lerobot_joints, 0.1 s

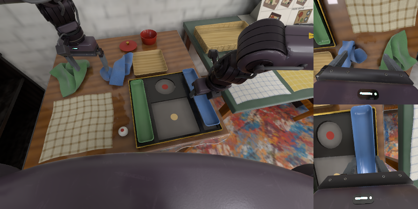R joints 124 54 -118 134 -70 -2 -24, 415 -176 747, 30 6 -95, 20 -98 0, 57. L joints 133 41 -131 97 -76 29 138, 506 266 802, 0 0 -100, 0 100 0, 110. Torso joints 475. Base. Head 0 60. Camera 121 0 1169, 50 0 -87, 0 -100 0
{"right_j1.pos": 124.3, "right_j2.pos": 54.2, "right_j3.pos": -117.6, "right_j4.pos": 134.4, "right_j5.pos": -69.7, "right_j6.pos": -2.0, "right_j7.pos": -23.8, "right_grip.pos": 52, "left_j1.pos": 132.9, "left_j2.pos": 41.3, "left_j3.pos": -131.1, "left_j4.pos": 96.9, "left_j5.pos": -76.5, "left_j6.pos": 29.3, "left_j7.pos": 137.6, "left_grip.pos": 100, "t1.pos": 475.0, "forward.pos": 0.0, "left.pos": 0.0, "turn_left.pos": 0.0, "pan.pos": 0.0, "tilt.pos": 59.9}

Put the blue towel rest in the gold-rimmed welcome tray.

{"right_j1.pos": 123.7, "right_j2.pos": 54.3, "right_j3.pos": -117.9, "right_j4.pos": 134.6, "right_j5.pos": -69.3, "right_j6.pos": -2.9, "right_j7.pos": -23.8, "right_grip.pos": 46, "left_j1.pos": 132.9, "left_j2.pos": 41.3, "left_j3.pos": -131.1, "left_j4.pos": 96.9, "left_j5.pos": -76.5, "left_j6.pos": 29.3, "left_j7.pos": 137.6, "left_grip.pos": 100, "t1.pos": 475.0, "forward.pos": 0.0, "left.pos": 0.0, "turn_left.pos": 0.0, "pan.pos": 0.0, "tilt.pos": 59.9}
